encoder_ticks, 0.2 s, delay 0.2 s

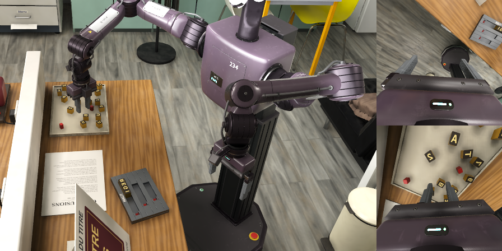R joints 116 71 -131 94 -73 7 17, 449 -441 887, 0 1 -100, -100 -7 0, 33. L joints 157 45 -147 101 -82 40 126, 456 332 1127, 0 0 -100, 0 -100 0, 110. Torso joints 714. Base. Camera 1175 827 2029, -56 -52 -64, -74 67 10
3370,2857,554,3120,1221,2130,2246,33,3831,2559,379,3200,1111,2502,3486,110,714,0,0,2048

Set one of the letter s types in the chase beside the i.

3383,2945,545,2948,1187,2139,1940,33,3830,2559,380,3199,1111,2502,3486,110,714,0,0,2048
